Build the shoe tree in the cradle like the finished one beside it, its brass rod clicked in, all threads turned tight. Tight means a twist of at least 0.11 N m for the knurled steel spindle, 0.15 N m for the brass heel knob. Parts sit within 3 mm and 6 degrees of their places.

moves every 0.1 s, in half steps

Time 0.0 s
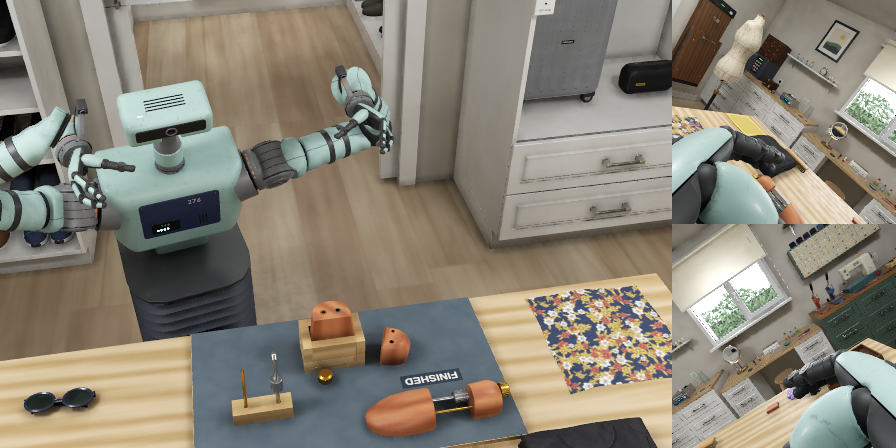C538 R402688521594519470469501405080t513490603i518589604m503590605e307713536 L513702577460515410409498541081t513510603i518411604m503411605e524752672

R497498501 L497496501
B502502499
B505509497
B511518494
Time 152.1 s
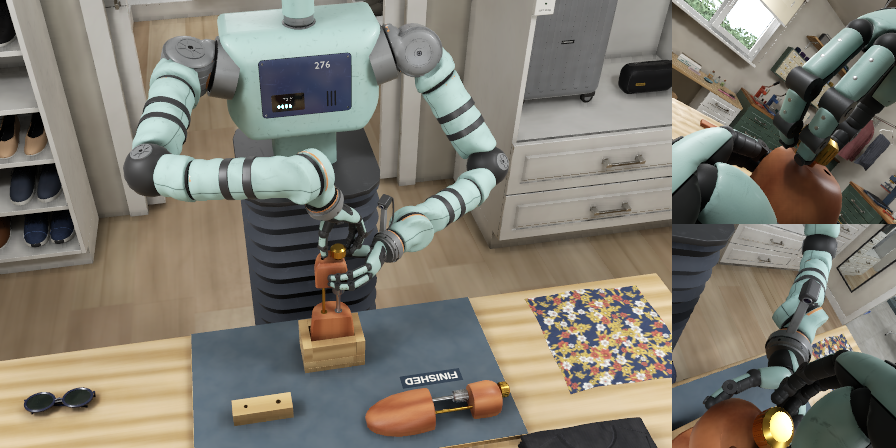C538 R501715506486598488577518561041t513512604i520566605m506566605e421677517 L498727507402504483483505598050t513491604i517429606m503429605e583730594

R500496502502390502500 Lt501487499
R500496502502390502500 Li500507500m501506499
R499496504501390504500 Lt501488499
R497496504501390504500
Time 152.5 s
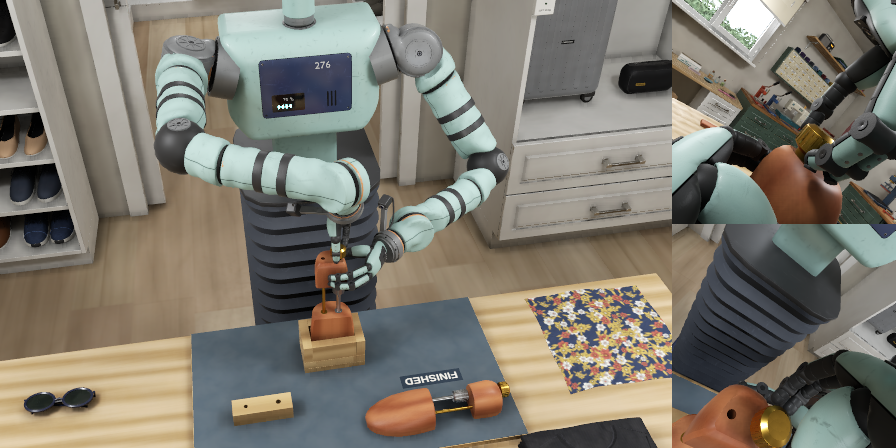C538 R501715506495598483515517597041t513512604i520566605m506566605e436665517 L498727507402504483483505598050t513492604i517429606m504429605e583730594

R497496504502390502500 Lt501487499i500508499m500506499
R497496504502390502500 Lt501485499i500509499m500507499
R498496502499390504500
R498496502499390504500
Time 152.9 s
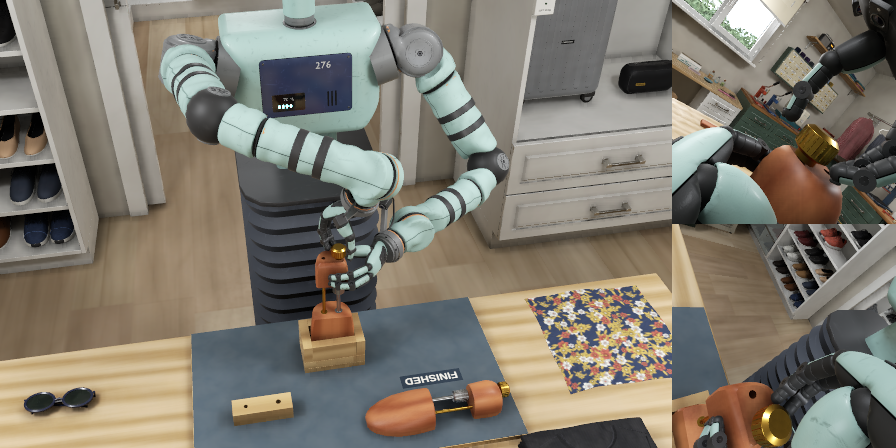C538 R502715506508599486429515569041t513512604i520566605m506566605e450653521 L498727508402504483483505598050t512492605i518429605m504429605e583730594

R497498504501390504500e527462519 Lt502486499i500508500m500506499
R495498503504390503500
R496496501504390503500
R496498501501392504500
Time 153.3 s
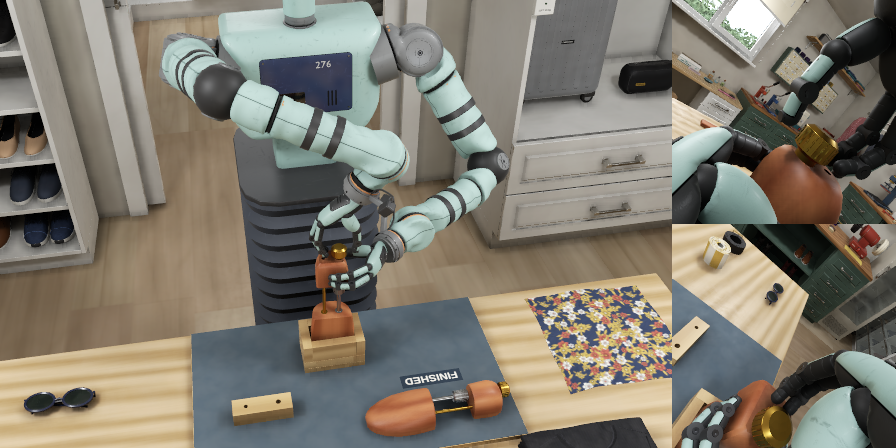C538 R502715506512599497401512503041t513512604i520566605m506566605e453644524 L498727508402504483483505598050t513491605i518429606m504429605e583729594

R498498502501392504500 Lt501483498i499511499m500508499
R498496502502392502500
R498496502504392503500e458478494
R498496502504392503500 Lt502484498i500510499m500507499
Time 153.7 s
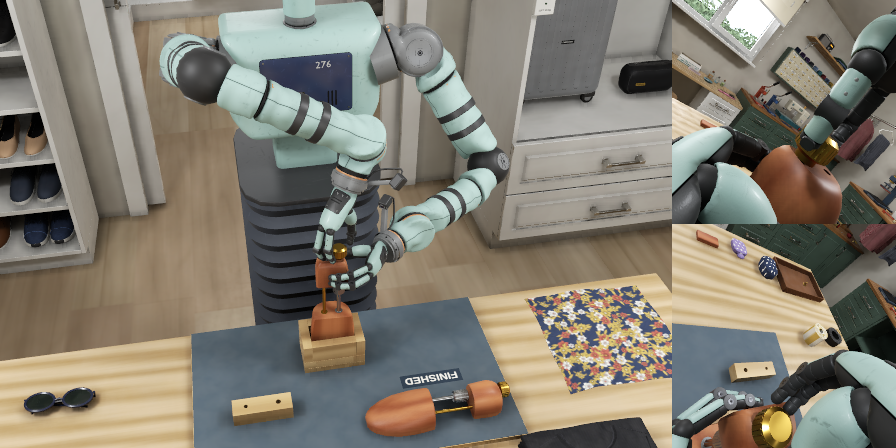C538 R502715507506599508440510421041t513512604i520566605m506566605e447637525 L498727508402504483483505598049t513491605i517429605m504429605e583730594

R498498502502392502500 Lt502485499i500509500
R497496504502392502500 Lt502486499
R497496504503392505500 Lt501487499i500508500m500506499
R498498502504396503500 Lt501485498i500510499m500507499
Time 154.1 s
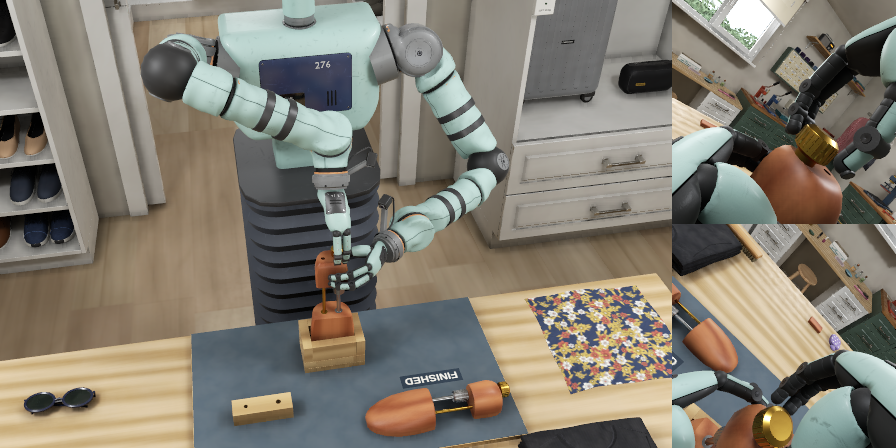C538 R502715507494599511519512402041t513512604i520566605m506566605e434634523 L498727508402504483483505598050t513491605i517429606m503429605e583730594

R498498502502412500500 Lt502481497i500512498m500508498
R498498502502432500500 Lt502480497i500513498m500509498
R498496502502464500500 Lt502481498i500511499m500508499
R498496502500490500500 Lt501484498i500509500m500507499
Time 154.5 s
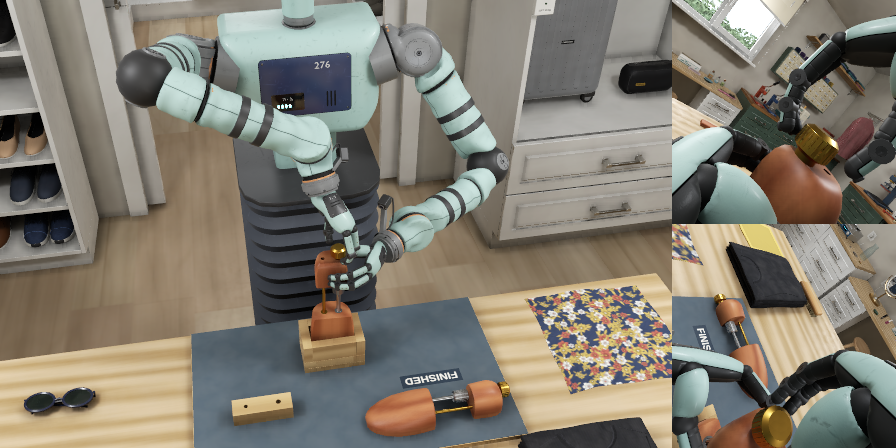C538 R501715507490599508557513419041t513512604i520566605m506566605e425636522 L498727507402504483483505598049t513491605i518429605m503429605e583730594

Lt501487499i500508500m500506500
Lt501488499i500507500m500505499
R500498502t500503500i500497500m500497500 Lt501489499
Rt500509500i500491500m500492500 Lm500506499
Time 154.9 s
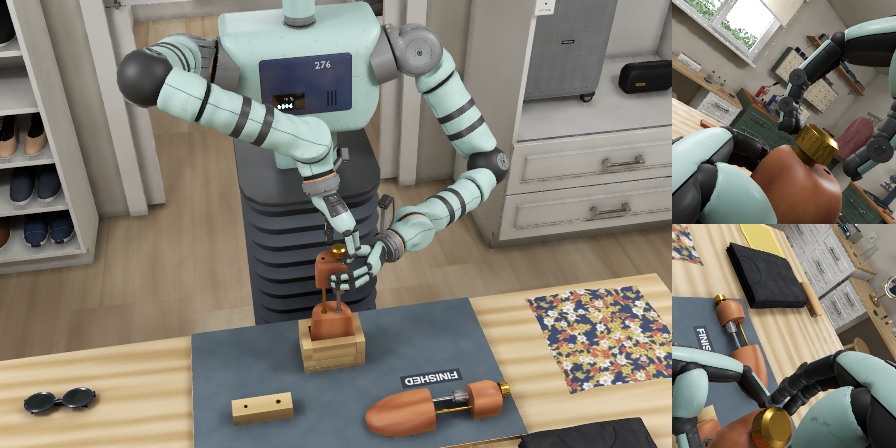C538 R501715507490599508557512419040t513513604i520565605m506566605e424636522 L498727508402504483483505598050t513491605i518429606m503429605e583730594

R499498504m500491500 Lt501487499i500508500
Rt501511498i499495499m499496499 Li499509499m500507499
Rt499500500i500498500m500499500 Lt501486498
Rt500502500 Lt501485498i500510499
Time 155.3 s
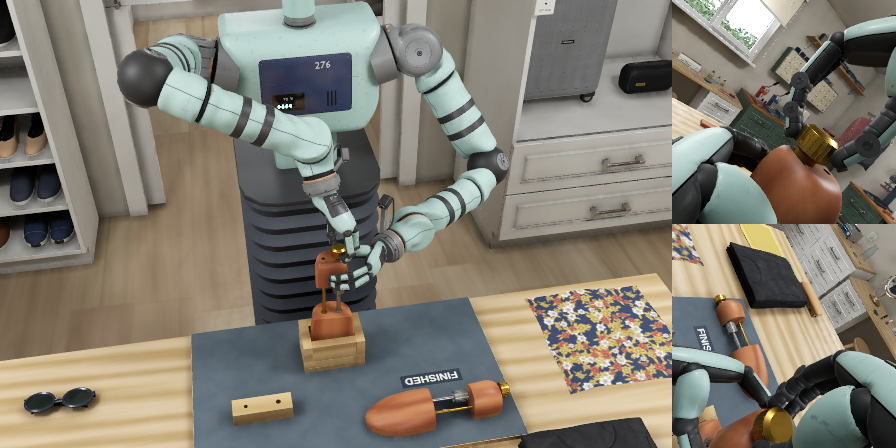C538 R502715507490599508557512419025t513521604i520558605m505560605e425636522 L498727507402504483483505598050t513491604i517429605m503429605e583730594

Rt501511497i499493498m500493498 Lt501486498i500509499
Rt503527490i498485496m499486495 Lt501487499i500508500
R498496502500504500500t504532486i497483494m499483493 Lt501488499m501506499
R498496502498526500500t503530486 Li500507500
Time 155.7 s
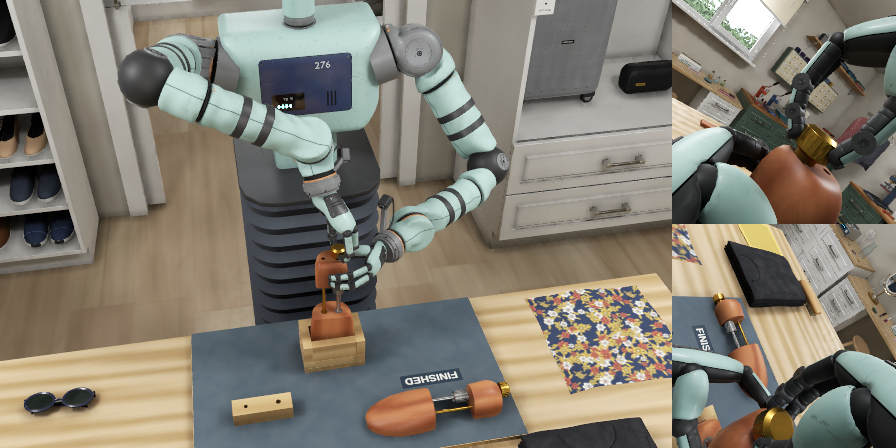C538 R501715507490599508553512416020t513524604i520556605m505557604e425636522 L498727507402504483483505598050t513491604i517429605m504429605e583730594

R497496504498552500500t503531486i498483494m500484494 Lt501489499
R499496504498578498500t503530486 Lt501488499i500508500
R500498502499596496500t503529487i498484494m499485494
R499498504496600497500t504527488i497486495m499486494e564506506
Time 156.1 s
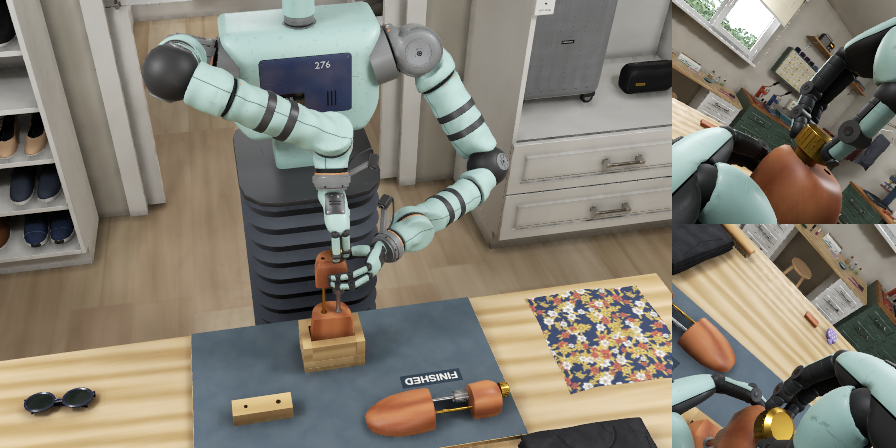C538 R502715507499599511495511401019t511524604i521555605m505558605e435634523 L498727508402504483483505598050t513491604i518429606m504429605e583730594

R497496504496602497500t504523491i497489496m499488495 Lt501486499i500509499
R497498504499604496500t504520493i497490497m500489496 Lt501485499m500507499
R497498504498604498500t504518494i497491497
R497496506496602497500t504517495i498491498m500490497
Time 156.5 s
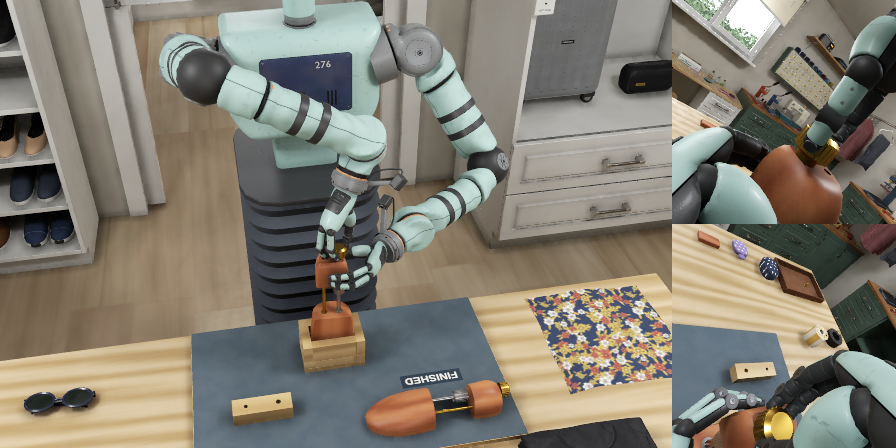C538 R502715506508599506425510434020t512524604i520556605m505558605e448637525 L498727507402504483483505598050t513492605i518430605m504429605e583729594

R497498506497602495500t503516495m500491497 Lt501486499i499508500m500506499
R497498506499602496500t503517494
R497498504499602496500
R497498504497602495500e512540492
